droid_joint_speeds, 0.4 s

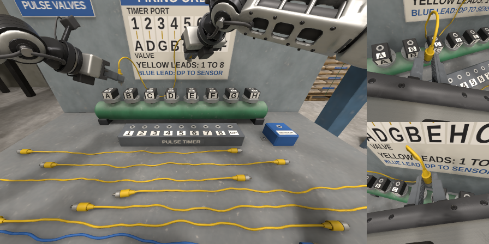R joints 116 23 -92 80 -109 54 45, 635 -24 282, 82 32 -47, 38 -92 3, 16. L joints 135 59 -120 106 -90 37 25, 566 216 223, 79 -37 -49, -45 -89 -4, 16. Torso joints 283. Base. Head 0 32. Camera 129 0 327, 84 0 -54, 0 -100 0

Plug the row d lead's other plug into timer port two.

[-0.21, -0.40, -0.09, -0.22, -0.42, -0.13, 0.45, 1.00, -0.50, 0.02, 0.08, 0.62, -1.70, -0.06, 1.64, 1.00, 0.000, 0.000, 0.000, 0.000, 0.00, 0.00]
